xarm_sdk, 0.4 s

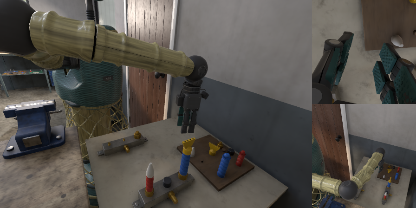R 731 56 109, 0 -1 -100, 82 -58 0, 42. Base. Camera 1009 -400 434, -64 64 -41, 69 72 5
arm.set_servo_cartesian([730.8, 56.0, 109.0, 179.7, 0.2, 54.6])
arm.set_gripper_position(319)
base.move(0.0, 0.0, 0.0)

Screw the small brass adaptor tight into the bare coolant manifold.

arm.set_servo_cartesian([770.0, 92.6, 107.6, 180.0, 0.3, 97.8])
base.move(0.1, 0.0, 0.0)
